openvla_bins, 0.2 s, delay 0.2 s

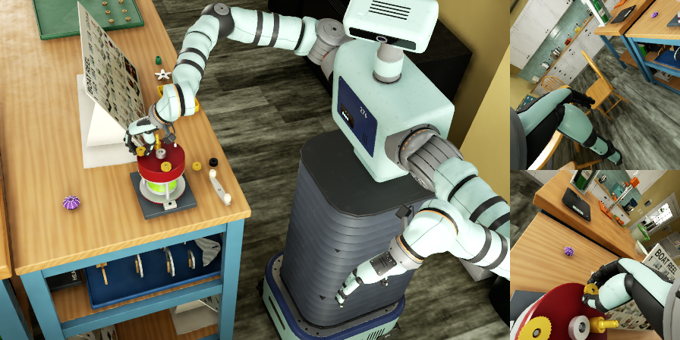R -282 -48 1437, -7 69 72, -98 -19 9, 16, tips 14 28 104, 20 55 105, 5 57 105. L 205 230 1098, -7 68 73, 92 -24 32, 81, tips 13 10 103, 18 -89 104, 3 -90 105. Base. Camera 1188, 8 -68 -73

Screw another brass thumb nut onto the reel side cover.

128 128 128 128 129 129 58 128 123 129 129 131 128 128 131 129 128 128 128 128 128 128 255 128 128 128 128 128 128 128 128 128 128 128 128
